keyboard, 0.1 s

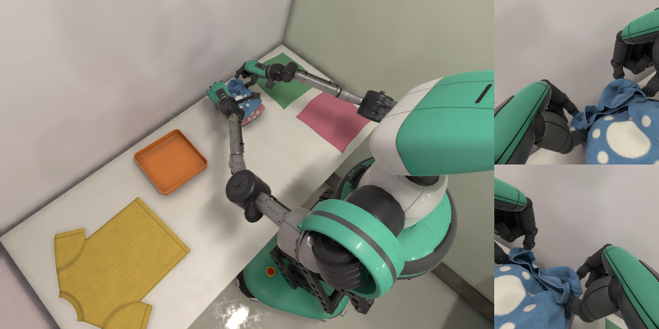R 62 909 863, -45 89 6, -74 -41 54, 12, tips 15 28 124, 15 66 126, 6 44 74, -10 40 66, -21 39 59. L -12 913 786, -1 89 46, 51 40 -76, 5, tips 15 -33 124, 15 -64 126, 7 -43 72, -10 -40 64, -21 -39 58. Base. Camera 992, 9 88 46, 100 -10 0

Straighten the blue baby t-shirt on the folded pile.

R> a3 w2 j1 L> a2 w3 x2 middle -1 0 1 ring 0 0 1
